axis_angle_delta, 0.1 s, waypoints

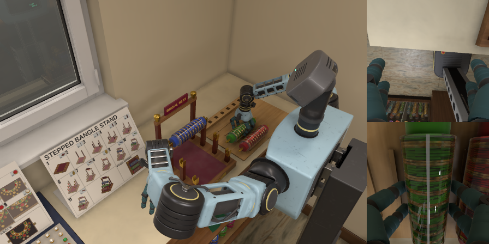R 436 -369 47, 0 0 -100, -100 7 0, 53, tips 19 -34 130, 19 35 131, -19 35 131, -19 -34 131. L 368 299 256, 0 0 -100, 0 -100 0, 112, tips 19 66 131, 19 -66 131, -19 -66 131, -19 66 131. Base. Camera -110 755 1174, 48 -57 -66, -77 -64 0

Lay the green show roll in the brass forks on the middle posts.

right position: 0.0 0.1 3.0; rotation: 0.40 -0.63 -0.66 0.7; gripper: 3.8; thumb: 0.0 1.8 -0.4; index: 0.0 -3.3 -1.0; middle: 0.0 -3.3 -1.0; ring: 0.0 3.2 -1.0
left position: -0.1 0.1 0.0; rotation: -0.36 -0.93 -0.01 0.1
base: 0.0 0.0 -0.1
